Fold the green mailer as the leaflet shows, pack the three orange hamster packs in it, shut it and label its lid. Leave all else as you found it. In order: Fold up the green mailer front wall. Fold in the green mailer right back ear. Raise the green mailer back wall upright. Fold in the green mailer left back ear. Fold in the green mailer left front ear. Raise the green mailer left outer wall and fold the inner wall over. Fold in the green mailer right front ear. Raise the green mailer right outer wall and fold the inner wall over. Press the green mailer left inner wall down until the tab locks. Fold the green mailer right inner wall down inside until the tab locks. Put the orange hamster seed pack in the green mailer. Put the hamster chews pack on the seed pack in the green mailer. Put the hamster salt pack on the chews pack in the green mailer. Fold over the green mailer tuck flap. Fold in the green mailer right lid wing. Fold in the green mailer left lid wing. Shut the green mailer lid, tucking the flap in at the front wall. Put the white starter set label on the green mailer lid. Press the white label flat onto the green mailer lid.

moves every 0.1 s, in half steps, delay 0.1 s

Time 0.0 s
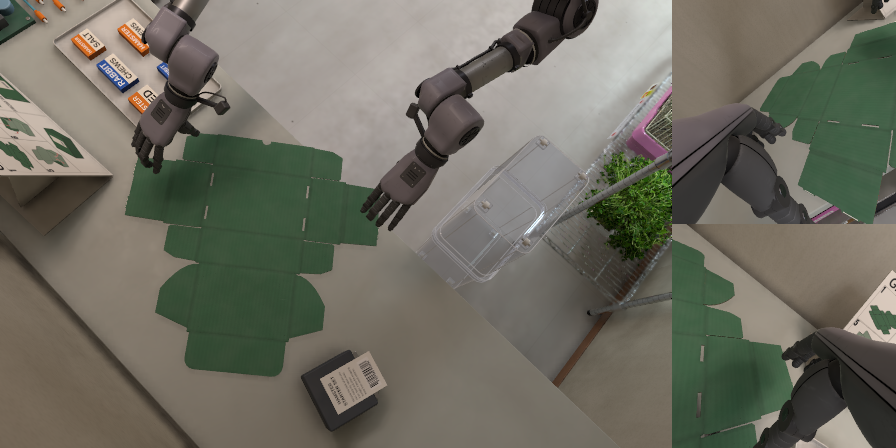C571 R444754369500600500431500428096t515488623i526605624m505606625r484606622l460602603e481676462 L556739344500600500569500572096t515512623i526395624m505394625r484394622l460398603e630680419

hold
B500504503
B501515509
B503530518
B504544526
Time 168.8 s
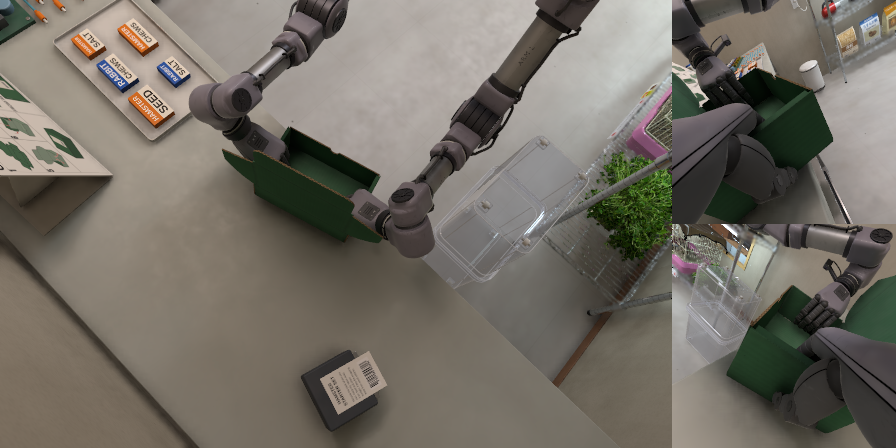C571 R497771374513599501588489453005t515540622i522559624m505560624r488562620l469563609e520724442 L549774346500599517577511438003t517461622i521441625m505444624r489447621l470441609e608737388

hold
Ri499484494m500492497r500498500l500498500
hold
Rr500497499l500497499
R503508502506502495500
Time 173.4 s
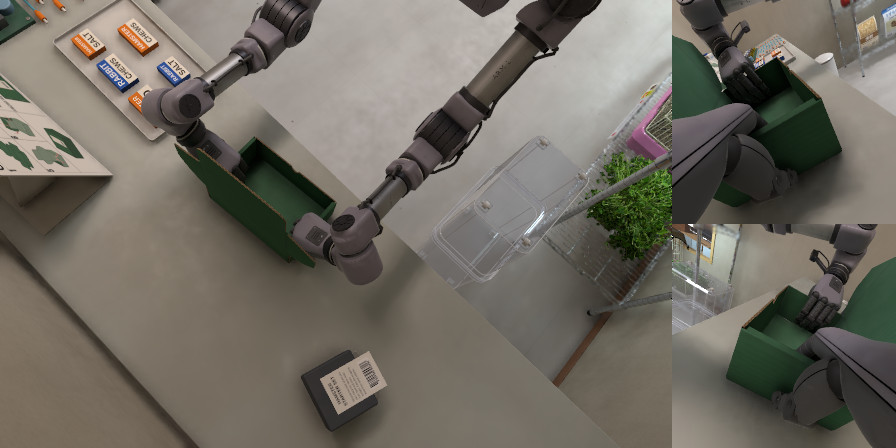C571 R475772368520598506576488436004t516540622i521559625m505559625r488560621l469562609e501725435 L521773331499599516580510441004t516462623i521444625m505443625r488443622l469440609e583727372

Rt500499500i500501500m500501500r500501500l500501500 L502510504
L504512505
Ri500501500m500501500r500501500l500502500 L504514505
R500498503t500500499i500501500m500501500r500501500 Lt507475489i499509497m500508496r501508496l499501500
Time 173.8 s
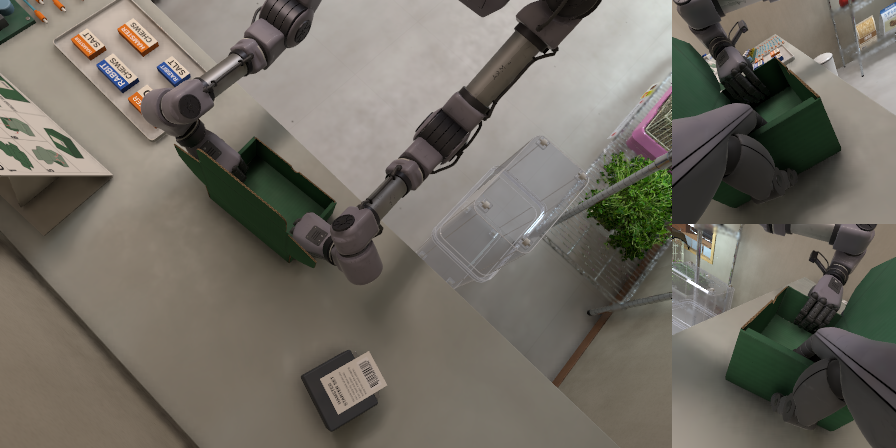C571 R475771367520598506576488436008t516538622i522560625m505561625r488561621l469563609e500724435 L521774331499599516579510440004t516462623i521444625m505443625r488443622l469441609e583728373

R500492503t500498500i500503500m500503500r500504500l499504500 Ll499501500
R500484503497502500500t500491501i501507500m500507500r499507500l499507500 Ll499501500
R505462504486506502500t499485502i501510500m500510500r499510500l498509500 Lr501507497l499501500
R510440510475512507500t499484502i501512500m500511500r499511500l498510500 Ll499501500
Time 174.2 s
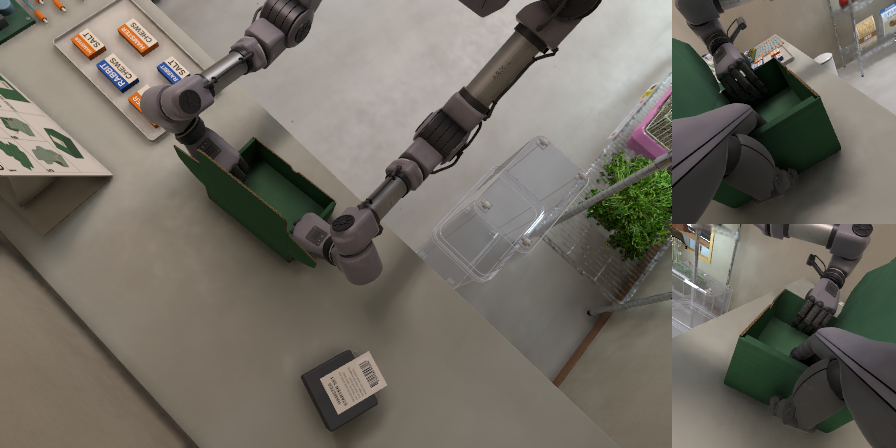C571 R475768367520598503575487435019t516532623i522566625m505566625r487567621l467569609e501725435 L521774331499599516579510440004t516462623i521444625m505443625r488443622l469441609e583728373

R510414520484518515500t499486501i501512500m500511500r499511500l498510500 Ll499501500
R504402528499526522500t500488500i501511500m500511500r499511500l498510500 Ll499501500
R482434534508538519500t500488500i501511500m500511500r499511500l498510500
R458478543510550513500t500488500i501511500m500511500r499511500l498510499
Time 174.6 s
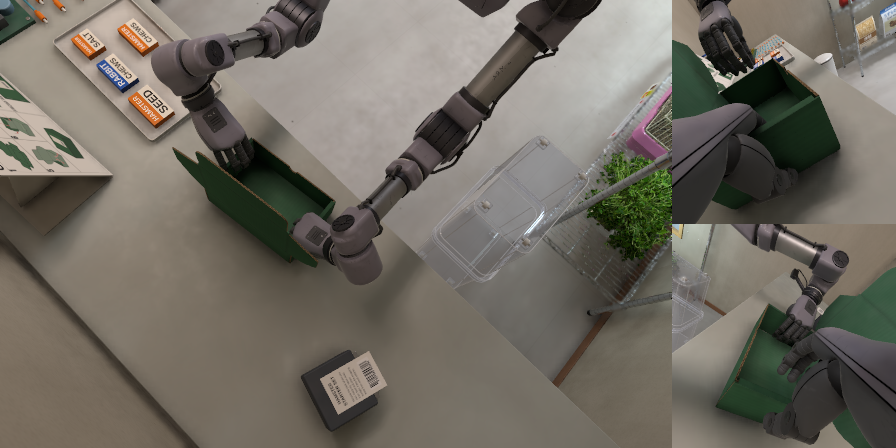C571 R476750371507600493565490425051t515514624i524581625m505581625r486581621l464583609e507733442 L521774331499599516579511440004t517462623i521443625m505443625r488443622l469441609e583728373

R438500554512558507500t500488500i501511500m500511500r499510500l498509498 Lt506476489i499510496m500509496l500502500
R428502556510560503500t500489500i501510500m500510500r499509500l498507498
R424502556506560502500
R427506555503560502500
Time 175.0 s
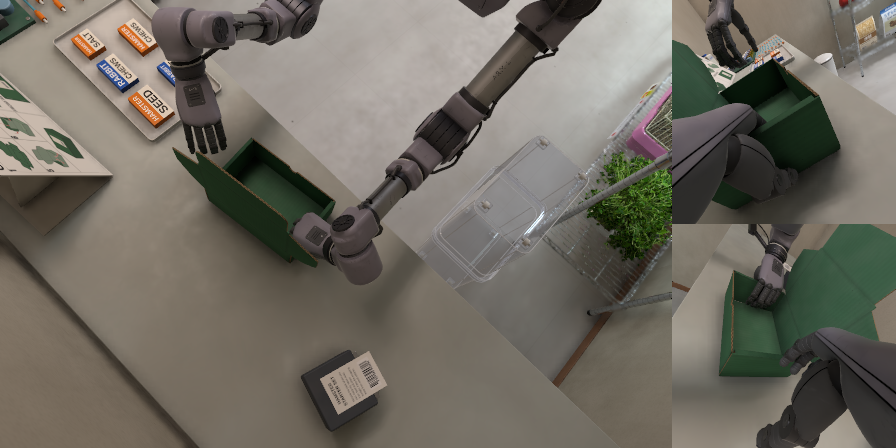C571 R462749382501600499527499404080t515499624i525595625m505594625r485594622l462594607e505738451 L521774331499599516579511440004t517462623i521443625m505443625r488443622l470442610e583728373

R429510552502560501500r500501500
R430516548500560500500
R428524546500562500500
R431530546502562501500
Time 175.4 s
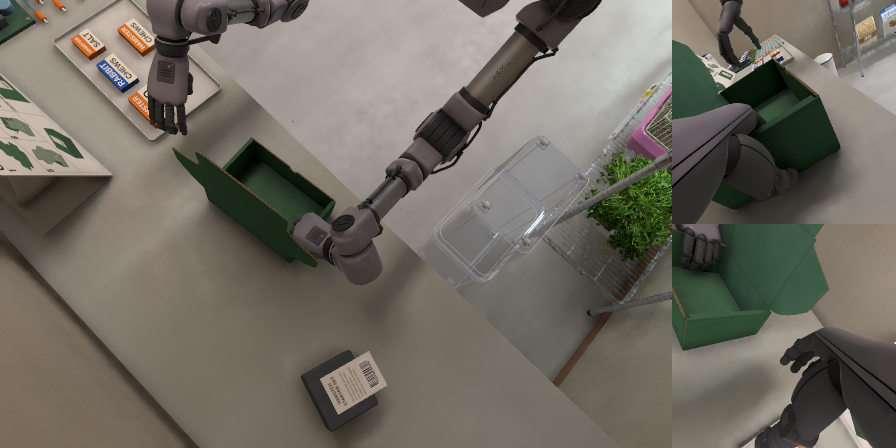C571 R446752393500600500482500402084t515497624i525596625m505596625r485596622l462594607e500740464 L521774331499599516579511440004t517462623i521443625m505443625r488443622l470442610e583728373

R432534542502560501500
R434540538502558501500
R445536531500550503500
R458530523499538502500
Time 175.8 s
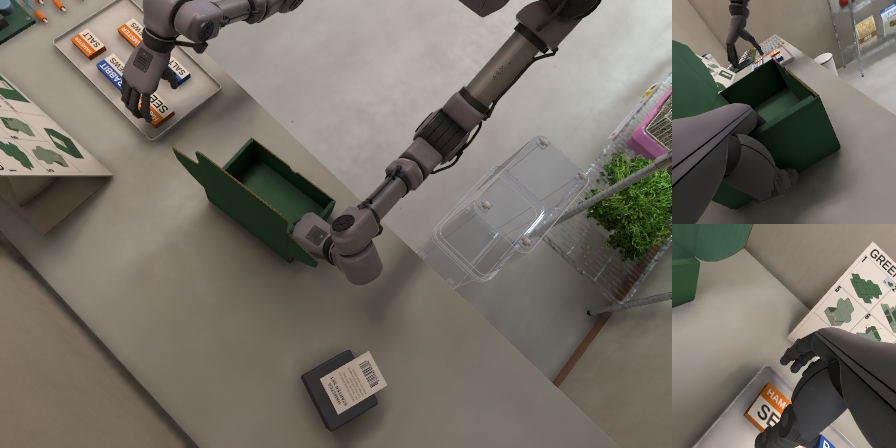C571 R431759401501600500441500419084t515497624i525596625m505596625r485596622l462594607e499741471 L521774331499599516579510440004t517462623i521443625m505443625r488443622l470442610e583728373

R476518515500522500500
hold
hold
hold
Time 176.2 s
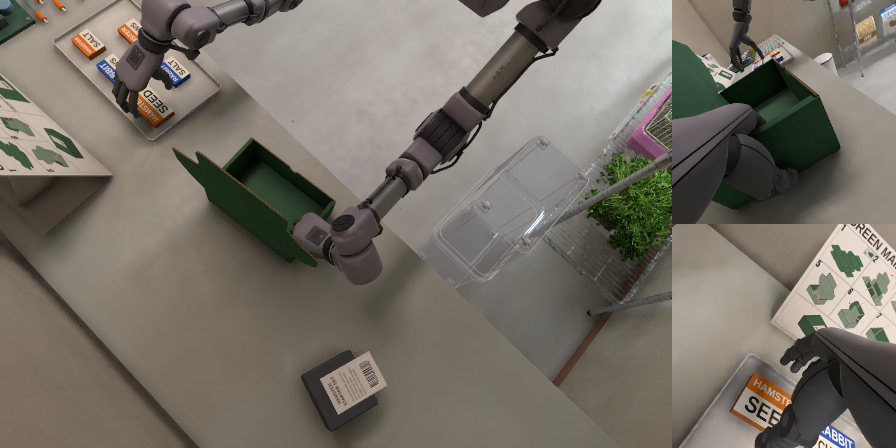C571 R427762403500600500431500428084t515497624i525596625m505596625r485596622l462594607e499742473 L521774331499599516579510440004t517462623i521443625m505443625r488443622l470442610e583728373

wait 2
Ll499502499
hold
R502502504 Ll499501500
Ll499500500
hold
R499510502t500505500i500495500m500496500r500496500l501497501 Ll499501500
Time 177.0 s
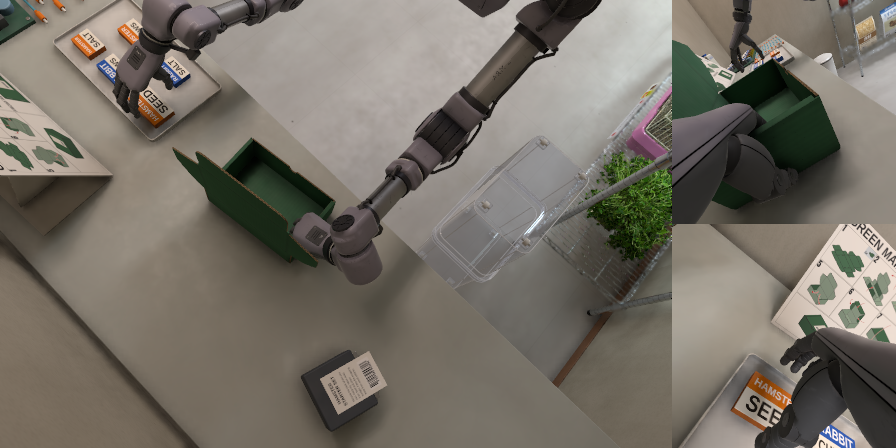C571 R427762403500600500431500428084t515497624i525596625m505596625r485596622l462594607e499742473 L521774331499599516579510440004t517462623i521443625m505443625r488443622l470442609e583728373

R499528502500502500500t500506500i499494500m500495500r500495500l501496502 Ll499501500
R502544501t500506500i499494500m500495500r500495500l501495502
R502546501t500506500i499493500m500495500r500495500l501495501 Ll499501500
R502540501t500506500i499494500m500495500r500495500l501494500 Ll499501500
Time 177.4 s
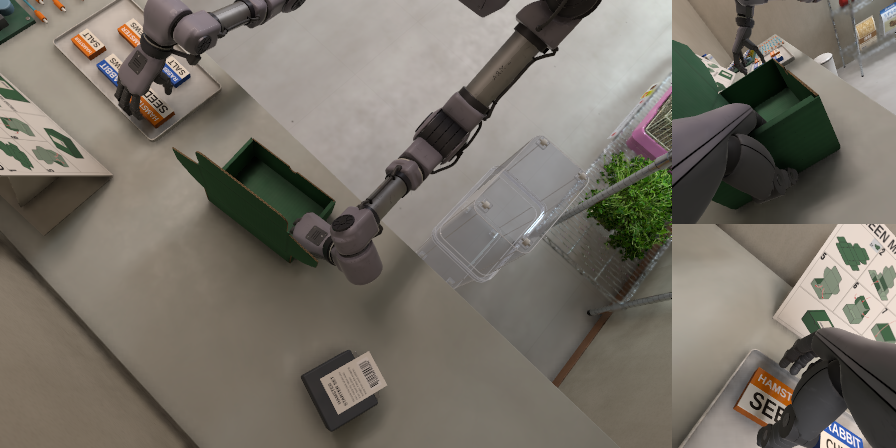C571 R427767403500600500430500428073t515503624i524590625m505591625r485591622l463590609e501743473 L521774331499599516579510440004t517462623i521443625m505443625r488443622l470442609e583728373

R500524503t500506500i499494500m500495500r500495500l501496500 Li499509497l499502500
R500512503t500505500i499494500m500495500r500495500l501496500 Ll499502500
Rt500505500i499495500m500495500r500495500l501495500 Lm500509495l499502500
Rt500504500i500495500m500495500r500495500 Ll499502499
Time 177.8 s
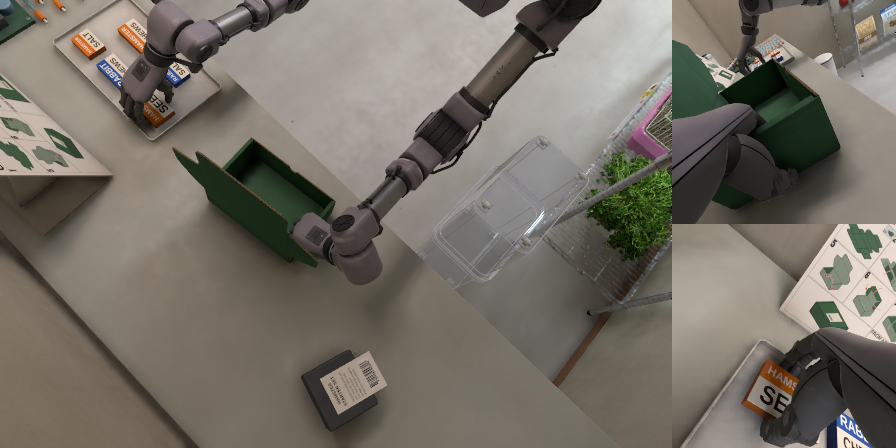C571 R427773403500600500430500428059t515510624i524582625m505585625r486585622l464583610e502743473 L521774331499599516579510440004t517462623i521443625m505443625r488443622l470442610e583728373

Rt500499500i500500501m500495500r500495500l501496500 Lr501508496l499502499
Ri500501500m500495500r500495500l501496500 Ll499502500
Rt500506500i500498500m500501500r499500500l500498500 Lr501507497l498500500
Rt500513499i500495499m500501499r500500499 Li499510496l498500500
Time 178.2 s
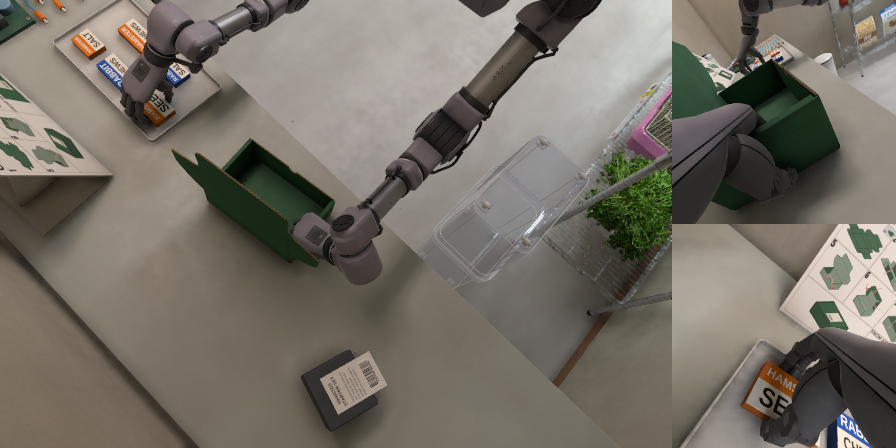C571 R427773403500600500430500428057t515509624i524581626m505580625r486580622l466577610e502743473 L521774331499599516579510440004t517462623i521443625m505443624r488444621l470443609e583728373

Rt501517498i499493499m500499499r500499500 Ll498501500
Rt501514499m500496499r500498500
Rt501513499i499491500m500495500l500499500
Ll500502499
hold
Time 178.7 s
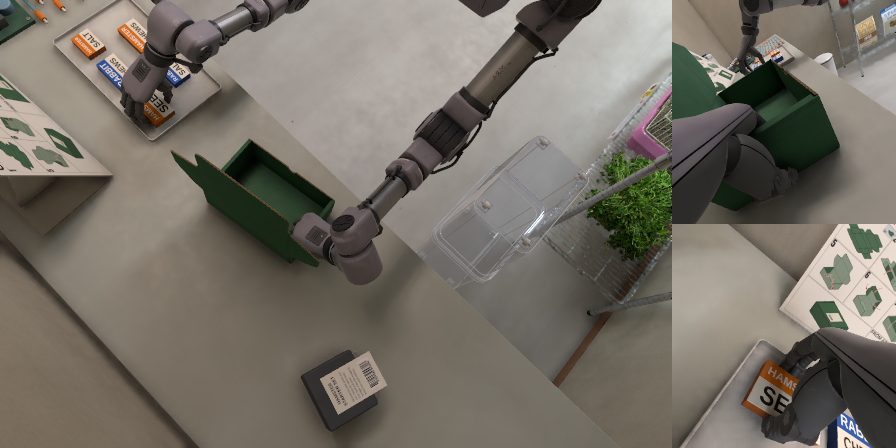C571 R427773403500600500430500428053t515512624i523580626m505581625r486581622l466575609e502743473 L521774331499599516579510440004t517462623i521443625m505443624r488444621l470443609e583728373

hold
R499482504 Ll499500500
R499460504502498501500
R510444493500486500500
R529440481500470500500
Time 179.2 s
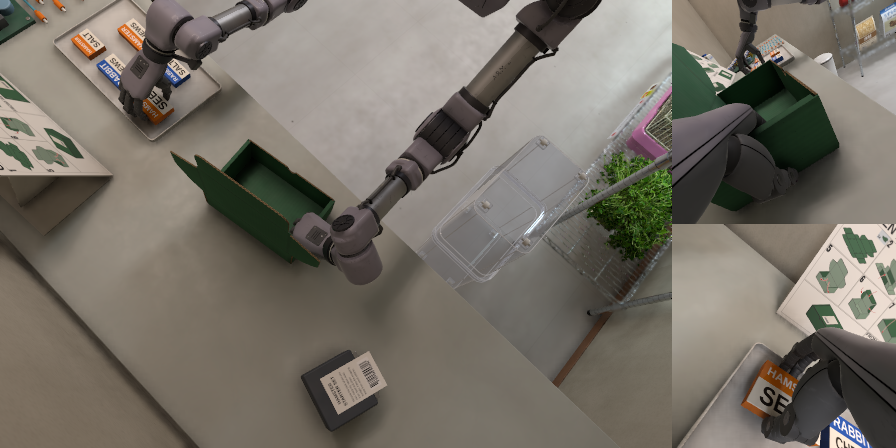C571 R426769404500600500431500428053t515512624i523580626m505580625r486581622l466575609e501743473 L521774331499599516579510440004t517462623i521443625m505443624r488444621l470443609e583728373

R544446471500454500500
R557454460501442498500
R563462455501438498500
R566466454501436498500
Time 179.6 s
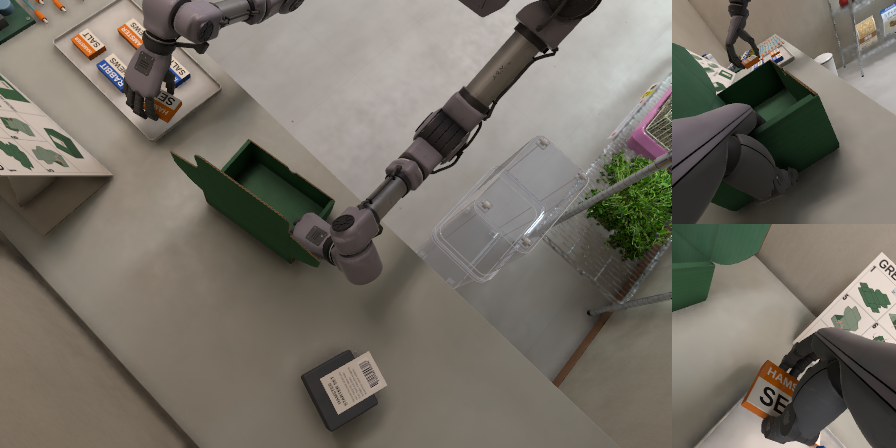C571 R435757397500600500456500410053t515512624i523580626m505580625r486581622l466575609e499741470 L521774331499599516580510440004t517462623i521443625m505443624r488444621l470442609e583728373

R568472456500436500500
R569476454498436499500
R571480451500436497500
R574484448501436498500
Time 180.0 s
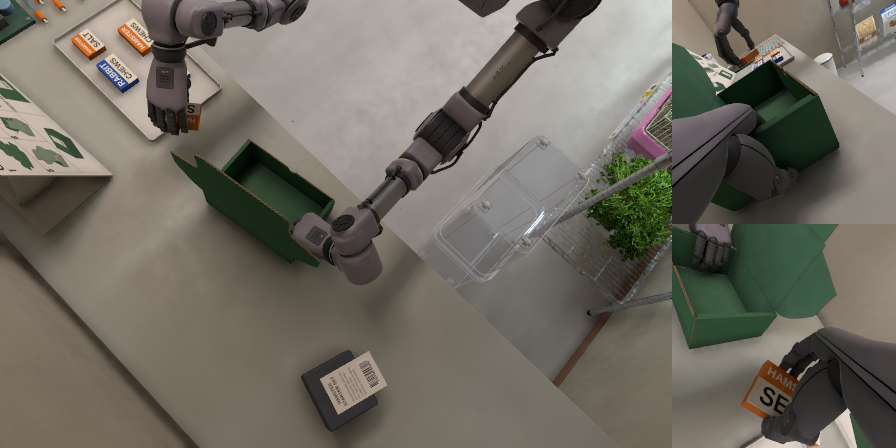C571 R449751387499600500502500400053t515512624i523580626m505580625r486581622l466575609e499739460 L521774331499599516579510440004t517462623i521443625m505443624r488444621l470442609e583728373

R575488449501438498500
R582490446501436498500
R586492437498438499500
R589496427498442499500
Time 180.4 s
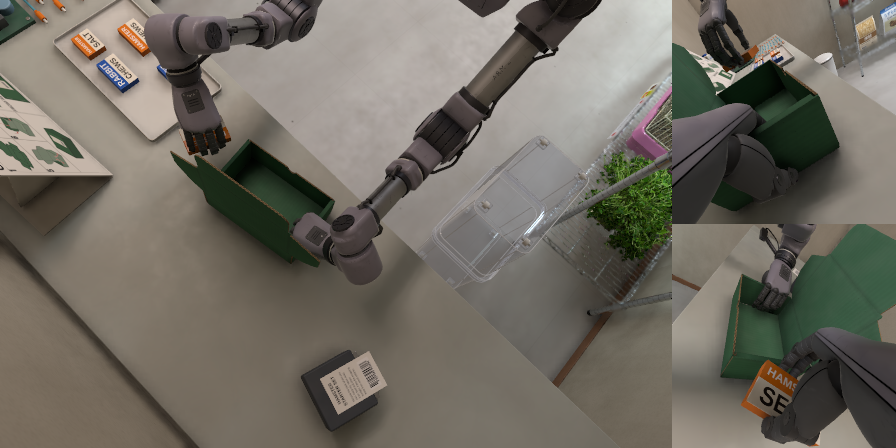C571 R466748376499600501548501412053t515512624i523580626m505580625r486581622l466575609e504734444 L521774331499599516580510440004t517462623i521443625m505443624r488444621l470442609e583728373

R591508418501448498500
R584524418501458498500
R561552441500474500500
R531578471499490502500
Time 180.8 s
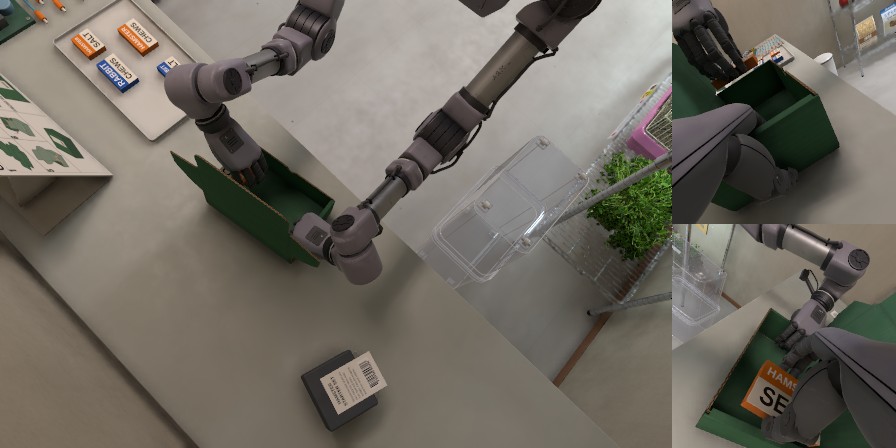C571 R485750358500600500578500437053t515512624i523580626m505580625r486581622l466575609e515725427 L521774331499599516579510440004t517461623i521443625m505443624r488444621l470442609e583728373

R513600490
R504600498500500500500
R500572503
R499538504
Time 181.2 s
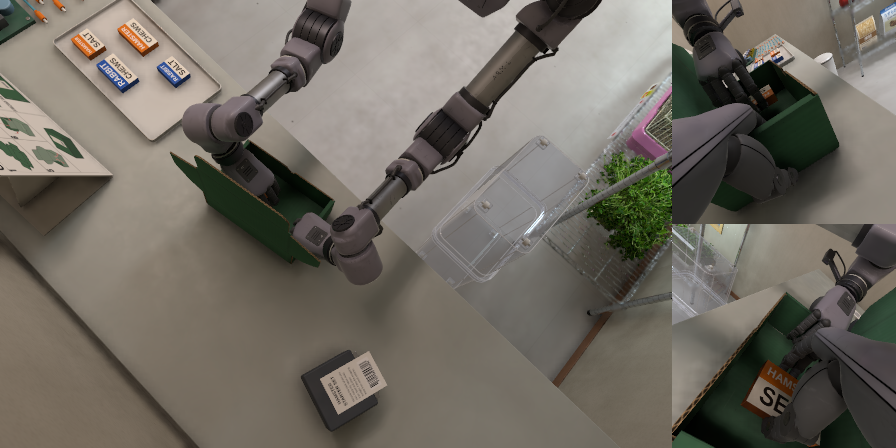C571 R489768354500600501581500442053t515512624i523580626m505580625r486581622l466575609e518725426 L521774331499599516580510440004t517461623i521443625m505443624r488444621l470442609e583728373

R498514503
hold
hold
hold
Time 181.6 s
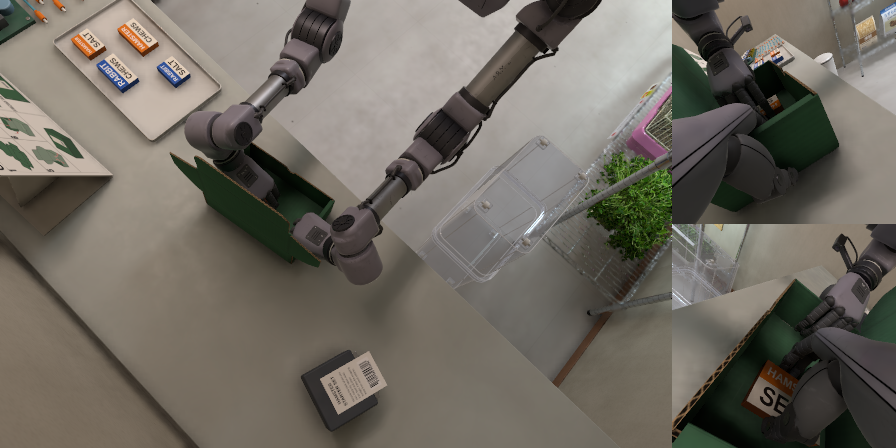C571 R489773354500600500581500441053t515512624i523580626m505580625r486581622l466575609e517726427 L521774331499599516580510440003t517461623i521443625m505443624r488444621l470442609e583728373

Rt500510499i500494499m500497499
Rt500503500i500498500m500499500r500499500
R500500503t500499500i500501500m500501500r500501500
Rl500501500
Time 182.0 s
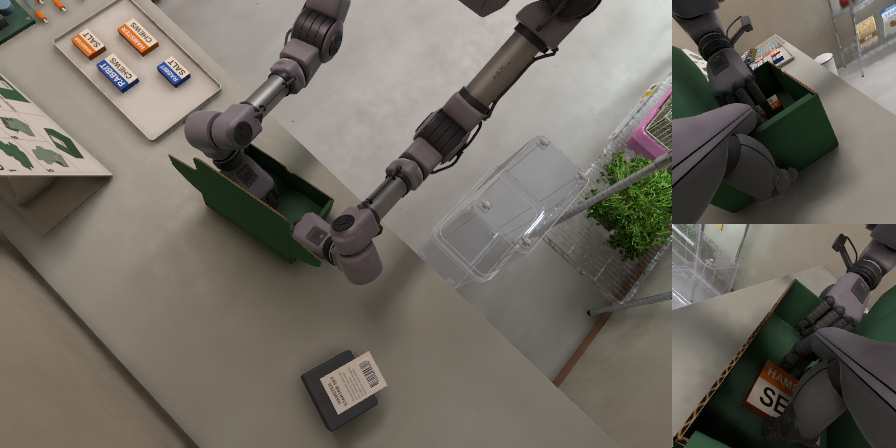C571 R489773354500600500581500441054t515511624i523580626m505581625r486581622l466575609e517726427 L521774332499599516580511440003t518461623i521442625m505443624r488444621l470443609e583728373

Ri500501500m500501500r500501500l500502500 Lt504476489
Rt500499500i500501500m500501500r500502500
Rt500497500i500503500m500503500r500504500l499503500
Rt500494500i501507500m500506500r499506500l499507500
Rt500492500i501509500m500509500r499509500l498511500
Ri501507500l498509499
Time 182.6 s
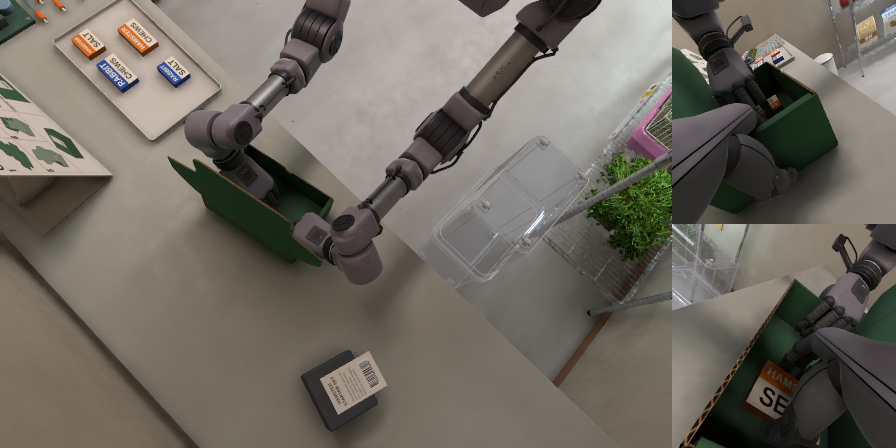C571 R489773354500600500581500441063t515507624i524585626m505585626r486586622l465580610e517726427 L521774332499599516580511440003t517461623i521442625m505443624r488444621l470443609e583728373

hold
Rr500501500l499503499
hold
hold
